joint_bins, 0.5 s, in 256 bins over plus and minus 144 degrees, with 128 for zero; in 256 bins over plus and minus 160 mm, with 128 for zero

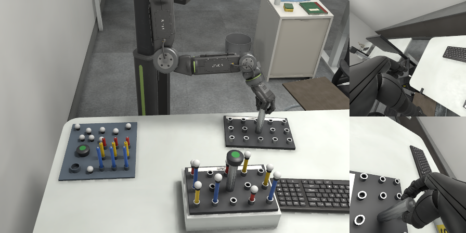R joints 10 24 -24 98 2 -67 42, 513 -222 124, 0 1 -100, 97 -24 -1, 17, tips 3 24 103, 20 52 104, 7 56 105, -8 35 48, -18 34 44. L joints 124 3 -98 70 90 -81 67, 565 -66 613, 0 0 -100, -100 0 0, 81, tips 13 10 103, 18 -89 104, 3 -90 105, -11 -90 102, -24 -88 86. Torso joints 861. Base. Camera 677 -1301 957, -35 68 -64, 89 46 1

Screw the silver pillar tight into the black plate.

128 126 128 128 125 126 131 9 133 129 127 128 127 128 128 127 128 127 129 127 128 129 127 128 128 128 128 128 128 128 255 128 128 128 128 128 128 128 128 128 128 128 128 128 128 128 128 128 128 128
